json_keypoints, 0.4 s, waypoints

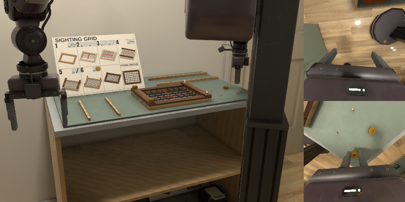R -22 -543 78, 0 -1 -100, -10 -100 1, 24. L 449 328 162, 0 0 -100, -88 -47 0, 110. Base. Camera -15 939 463, 26 -91 -32, -96 -27 0
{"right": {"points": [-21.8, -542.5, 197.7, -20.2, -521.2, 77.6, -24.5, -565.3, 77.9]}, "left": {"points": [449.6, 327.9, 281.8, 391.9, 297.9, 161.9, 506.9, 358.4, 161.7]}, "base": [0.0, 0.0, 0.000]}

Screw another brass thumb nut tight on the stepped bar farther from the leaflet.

{"right": {"points": [17.7, -498.7, 221.5, 14.5, -489.0, 101.6, 20.4, -508.1, 101.5]}, "left": {"points": [449.8, 328.6, 281.6, 392.0, 298.4, 161.7, 507.0, 358.9, 161.4]}, "base": [0.0, 0.1, 0.000]}
